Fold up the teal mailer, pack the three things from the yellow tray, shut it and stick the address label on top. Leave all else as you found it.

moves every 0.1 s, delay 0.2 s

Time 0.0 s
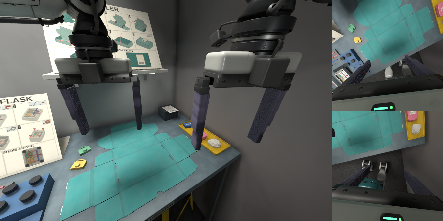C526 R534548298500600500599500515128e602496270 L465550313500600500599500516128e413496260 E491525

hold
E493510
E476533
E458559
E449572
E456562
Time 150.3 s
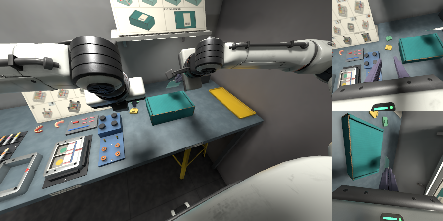C544 R514571368482564575479423561000e600527310 L464575327481579558595500531044e406517261 E478544

R499500500
hold
R500502500
R500511500
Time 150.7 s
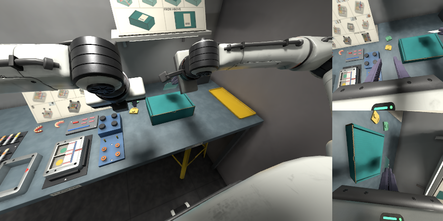C544 R510571364483564575479423561000e597526311 L464576327481579558595500531044e406517261 E478544

R501521500
R502525497
R503524494
R503520491
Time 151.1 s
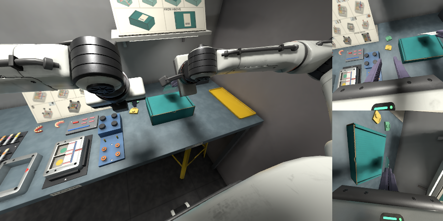C544 R510576364482564575479423561000e597528312 L464576327481579558595500531044e406517261 E478544

R504518489
R504519489
R503520490
R502520493
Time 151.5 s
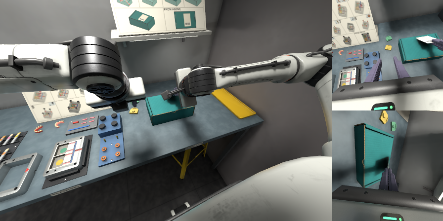C544 R512585361482564575479423561000e598532312 L464576327481579558595500531044e406517261 E478544

R501518495500500500510e497505502
R501510498500500500508
R500502499500500500513
R500498500
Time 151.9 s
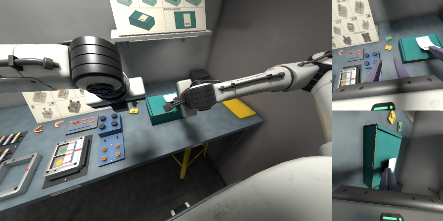C544 R513593358483564575479423561000e598536313 L464576327481579558595500531044e406517261 E478544

R500496500500500500508
R500497500
R500497499
R503494490499500500500
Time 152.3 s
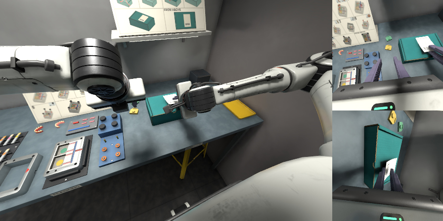C544 R513594357483564575480423561018e598536313 L464576327481579558595500531044e406518261 E478544

R506491482498500500505
R506493487493500498500
R502496497487500496504
R499499503484500496500
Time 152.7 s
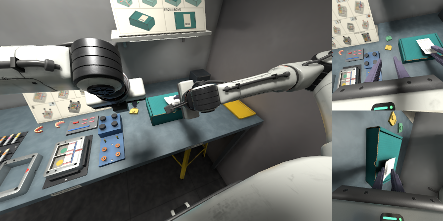C544 R513592354482565574480424562023e599535311 L464576327481579558595500531044e406518261 E478544

R497500506483499496505
R497501507483499496500
R497501507483499496504e487490505
R497502507484499496500
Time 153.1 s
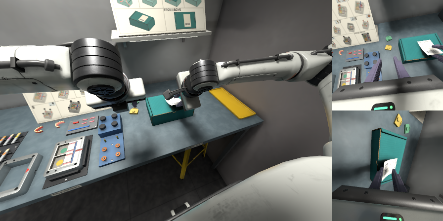C544 R514591353487581558475441577032e598531312 L464576327481579558595500531044e406518261 E478544

R497501508484500496504
R498502508484500496500
R498502507484499496504
R498502507484499496500
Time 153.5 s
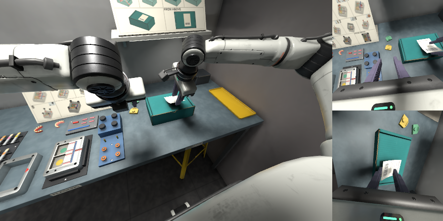C544 R513591357491593535471464589040e591527315 L464575327481579558595500531044e406517261 E478544

R497501507485500497500
R498501506489500497500
R499501504493500498500
R499500502496500499500
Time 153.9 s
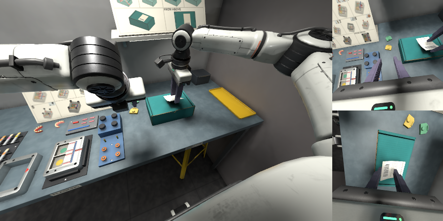C544 R512591360497599511469488594044e581528319 L464576327481579558595500531044e406517261 E478544

R500500501499500500503
hold
hold
hold
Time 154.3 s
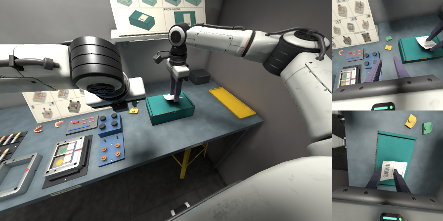C544 R511592361499600504468496595044e577528320 L464576327481579558595500531044e406517261 E478544

hold
hold
hold
R500494499
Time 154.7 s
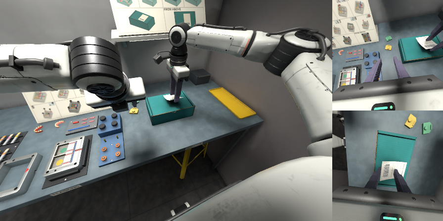C544 R511592361498600504469495595047e577528320 L464576327481579558595500531044e406517261 E478544

R499488499
R498486503
R497490507499500499500
R496499513e486496502
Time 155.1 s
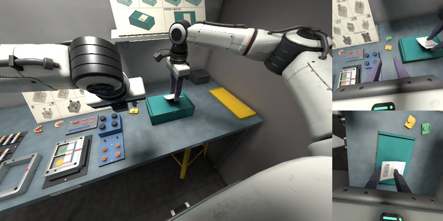C544 R511590361498600504469495595047e577527320 L464576327481579558595500531044e406517261 E478544

R495508516
R495515515499500500500
R496521511
R498522507
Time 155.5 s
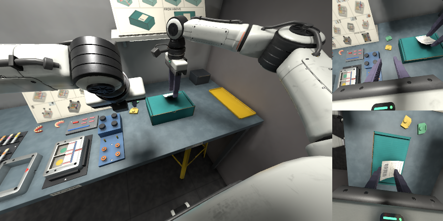C544 R510588366499600503469497595047e572526321 L464575327481579558595500531044e406517261 E478544

R499520504
R499518502
R500516501500500500500
R500512500
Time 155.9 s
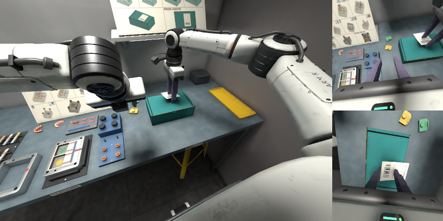C544 R508597369499600502469498595047e569531322 L464575327481579558595500531044e406517261 E478544

hold
R501500500
R501492500
R501485497
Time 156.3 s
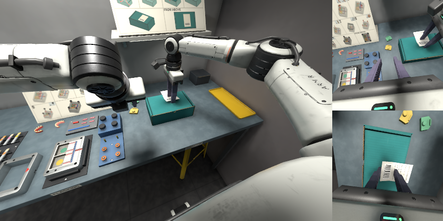C544 R508600370499600503469497595047e569532323 L464575328481579559595500531044e406517262 E478544

R502484493
R505491487501500500500e512491497
R505499484
R504506488
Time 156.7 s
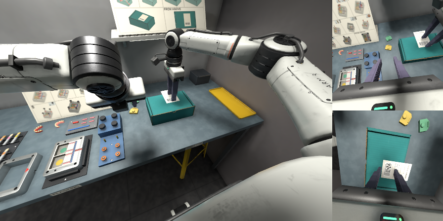C544 R508596368499600502468497595047e570530322 L464575327481579558595500531044e406517261 E478544

R502512494
R501515497500500500500
R500514498
R500510500
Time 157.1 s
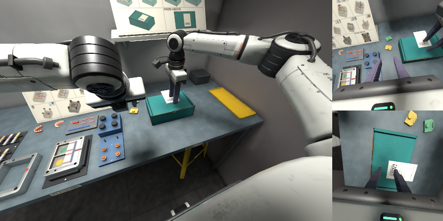C544 R510597363499600504469496595047e575530321 L464575327481579558595500531044e406517261 E478544

hold
R500500500
R500491501
R500481501
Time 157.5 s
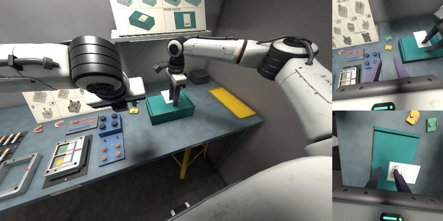C544 R510601363499600504468496595046e575532321 L464575328481579559595500531044e406517262 E478544

R499477501
R499485501
hold
hold
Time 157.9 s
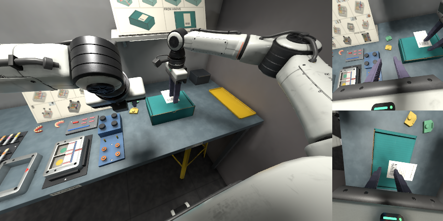C544 R510594363499600504468496595047e575529321 L464575327481579558595500531044e406517261 E478544

hold
R504500513504500502500 L508508501500502500493
R508500527508500503497e508498498 L517516502499503500483
R512500535510500503500 L524522503499504500500
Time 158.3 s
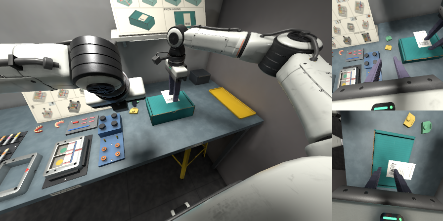C544 R510593364499600504468495595047e574529321 L464576328481579559595500530044e406517261 E478544

R513499539512500504500 L527524503499506500474
R512500541512500504500 L529526502499506499500
R510500542511500504500 L529526503499506499482
R505502541508500502500 L528526503500506500500
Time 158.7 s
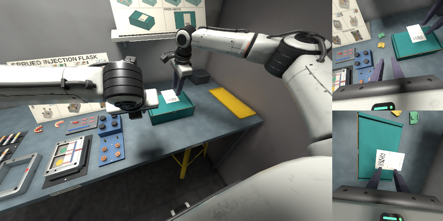C544 R515593379493598520469479593044e578529320 L475585329486580558597500523019e412522266 E478544

R500505539504500501500 L528525503500506500491e521512511
R497511532 L525526505499505499500e518512509
R497518523501500500500 L521524508499505499500
R498521512 L511521510
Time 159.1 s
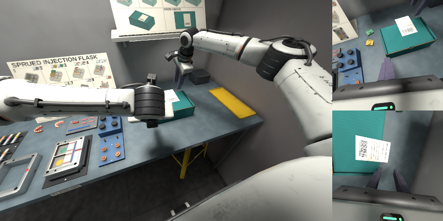C544 R517595397490595528470470591044e575532321 L487597330491580559599501515000e421528272 E478544

R499520502 L501515512
R500512496 L497508510
R502504494e509498498 L497502507
R504500495500502500500e507494498 L497500504500501500500
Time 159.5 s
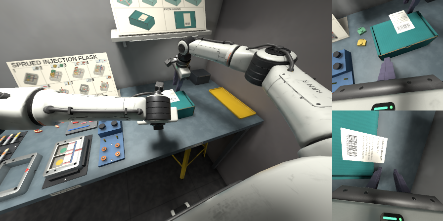C544 R516602401490595529469470590044e570537322 L491605334493581558599500512000e425533274 E478544

R505500496500504500500e507497498 L497500502
R508500494499507500500e508498498 L494500502500502500500
R513501490499510500500 L491500502500503500500
R517500484499513500500 L488500504500504500500
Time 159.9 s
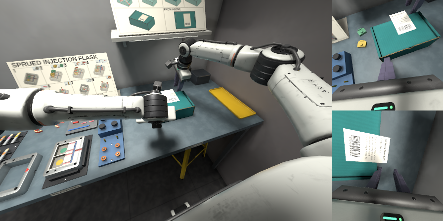C544 R518603398491595530473469591044e573536322 L489605336494581558599500510000e424534274 E478544

R519501478498515499500 L487500506500504500500
R519501478498516500500 L487500506500504500500
R518501479498517500500 L488500506500504500500
R517501479497517500500 L489500507500505500500
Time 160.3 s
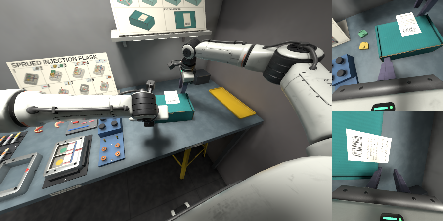C544 R525603392497596529490470595043e580534320 L485605338497581558600500505000e419534272 E478544

R516501478497517500500 L490500507501505500500
R515501477498517500500e513495494 L491500508501504500500e490498495
R514500476498517500500 L492500508500504500500e493497496
R512501476498516500500 L492499509500504500500
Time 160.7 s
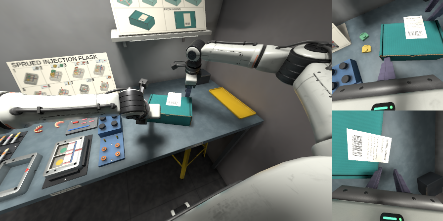C544 R533603382505596527517473595043e587533317 L480605341501581559600500497000e413534270 E478544

R511501475498516501500 L493500510500504500500
R510501474498517501500 L494500511500505500500
R509500474498517501500 L496500511500505500500
R507500473498517501500 L496500511500504500500
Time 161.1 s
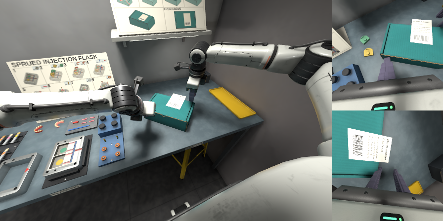C544 R538603371510597523541475588043e593532315 L476605345505581559600500491000e410534268 E478544

R506500473498517501500 L498500511500504500500
R505500473498516501500e506497496 L499500511500505500500
R504500473498516501500 L500501512500505500500
R502501473498517501500 L501500512500504500500
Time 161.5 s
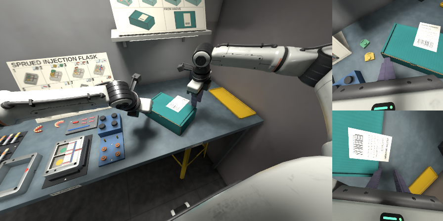C544 R542603360514598517562478575043e598532312 L475605350509581558599500484000e409535267 E478544

R501501473498517501500 L503500512500504500500
R499500473498516501500 L504500511500505500500
R498500474499516501500 L505500511501505500500
R498501477499514501500 L505500509501504500500
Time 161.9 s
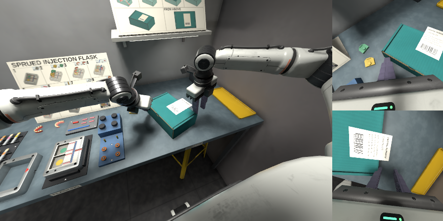C544 R542603349515598512577480560043e600532310 L475605354512581557598500478000e410536268 E478544

R498501482499511501500 L505500507500503500500
R498501488499507501500 L503500505
R499500494499505501500 L501500503500501499500
R503497498 L497497500
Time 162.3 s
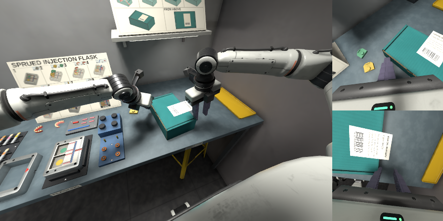C544 R542603339516598508589482542043e602532310 L477605359516581556596500472000e412537269 E478544

R507493502 L493491497500500500500
R507486504 L492482497e493487495
R506482503 L494476497e494485495
R503487501 L497484498e497490497
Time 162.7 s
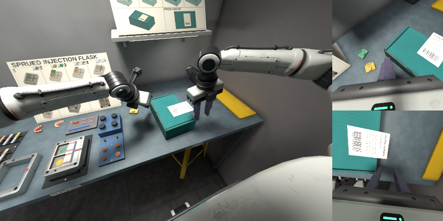C544 R543602338516599507590483539044e603532308 L476603358517581556596500471000e411537269 E478544

L499495500
R500500501 L499500501
hold
hold
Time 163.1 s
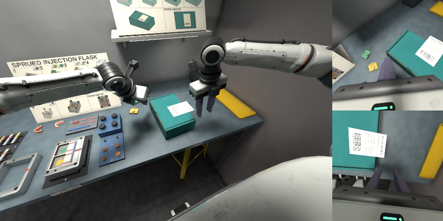C544 R545597339516599507590483539044e604531307 L474597358517581556596500472000e410533268 E478544

hold
R500500503498500504500 L505495493499501500500
R499498505496500508500 L510489485
R499497506495500512500 L516486479498502501500
R498497507494500515500 L522487477497503502500
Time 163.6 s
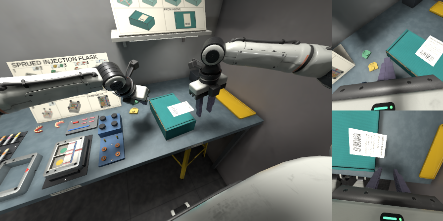C544 R544597339515599506590484539044e605531307 L474597357517581556596500471000e410532267 E478544

R499497508493500516500 L528492478497503501500
R499497509493500516500 L532496480497502501500e517490506
R498497509493500516500e509504491 L534500482497502501500e521491508
R498496509494500516500 L535501483497503501500e522494508
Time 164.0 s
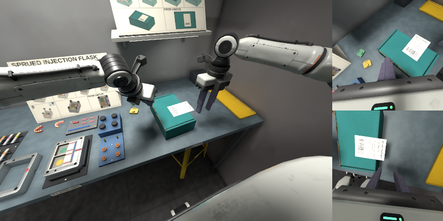C544 R544595342493600496591508540044e611534303 L484591347518583553595500468000e412528268 E478544

R498496509494500516500 L534501483497503501500
R498497508493500516500 L534501483497503501500
R498497508493500516500 L534502483497503501500
R498496509493500516500 L534503483497502501500
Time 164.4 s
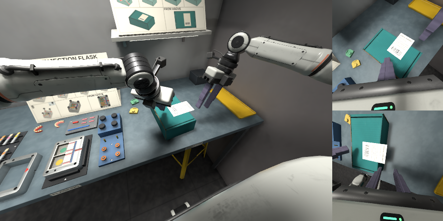C544 R543593346469594486586534538044e614536300 L499591339518586548593500464000e421525271 E478544

R498497509493500515500 L529507486498502500500
R496497510493500515500 L523512489498502500500
R493497511494501516500 L514515493
R491497513494501515500 L508515497
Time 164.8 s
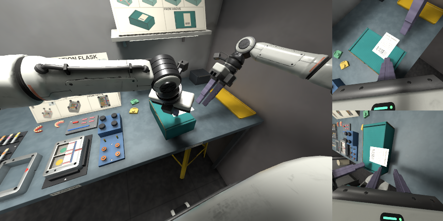C544 R542592350450583477576555533044e614539300 L512592333518588544592500461000e432525274 E478544

R487499514495500511500 L503512499e502503501
R484500513497500506500 L500509500
R489501508499500503500 L499504500
hold
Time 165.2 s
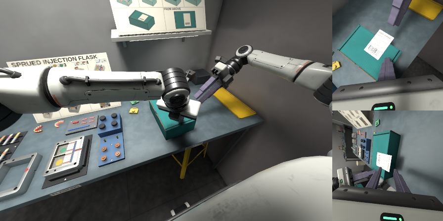C544 R538591356431566470561575526044e609542305 L518598330519588543592500460000e435528275 E478544

hold
hold
R495504498 L500503500
R489508496500499500500 L500505500
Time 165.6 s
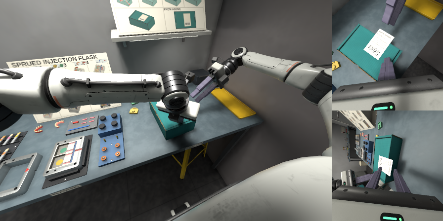C544 R535591358430564469558577526044e606543307 L517599330519588543592500460000e435528275 E478544

R487511495e498500502
R488511495
R488511496
R490511496
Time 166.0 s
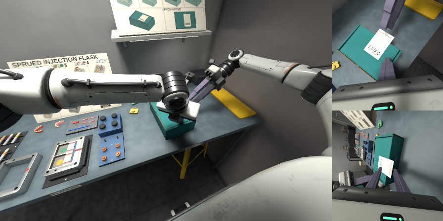C544 R532594356430564468558577526044e606544308 L518599331519588543592500460000e435528276 E478544

R494506497
hold
hold
R500500501500500500460
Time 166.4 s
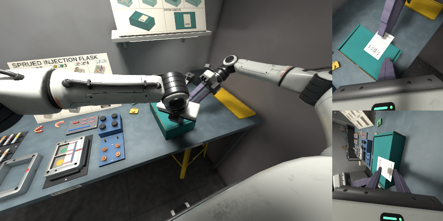C544 R528598354430564468558577526044e606545308 L518600331519588543592500460000e435528276 E478544

R500500501500500500460
R500500501500500500460
hold
R499500500500499500470
hold
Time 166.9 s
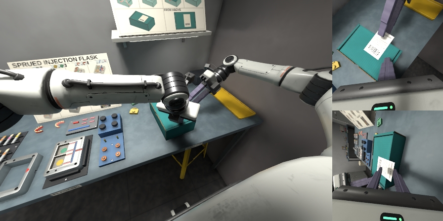C544 R528598354430564469559577526030e606545308 L518600331519588543592500460000e435528276 E478544

hold
hold
hold
hold
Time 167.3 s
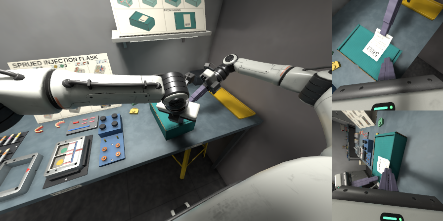C544 R527597354430564468558577527001e605545308 L518600331519588544592500460000e435528276 E478544

hold
hold
hold
hold
